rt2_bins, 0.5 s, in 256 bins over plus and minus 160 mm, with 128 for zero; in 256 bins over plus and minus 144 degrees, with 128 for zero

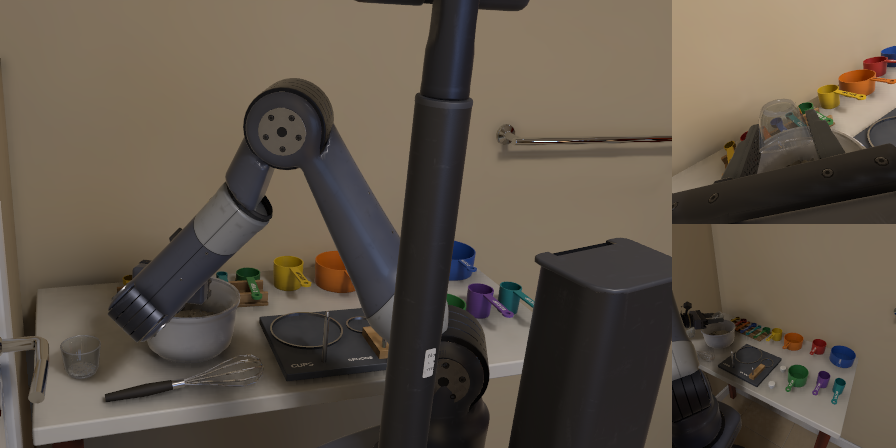R 490 184 989, 78 -62 -12, -62 -78 1, 50. Base. Camera -577 593 1491, 79 -51 -35, -52 -85 7

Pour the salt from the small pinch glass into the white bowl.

0 117 137 129 121 119 129 165 128 128 128
